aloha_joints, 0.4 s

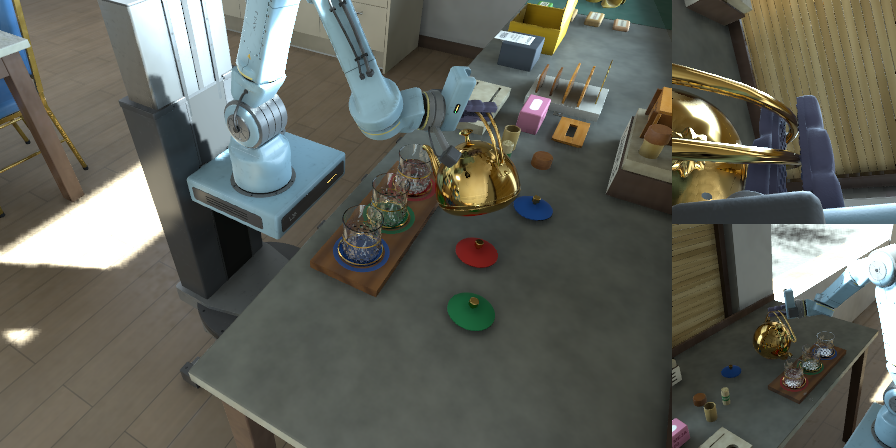R joints 3 13 -15 125 -45 -77 -18, 567 24 254, 76 64 -12, 20 -6 98, 8. Torso joints 393. Camera 721 -728 660, -38 63 -68, 85 52 1
[0.045, 0.230, -0.258, 2.183, -0.791, -1.349, -0.314, 0.11, 0.393]

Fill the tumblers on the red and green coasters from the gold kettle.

[0.045, 0.226, -0.259, 2.183, -0.795, -1.347, -0.310, 0.00, 0.394]
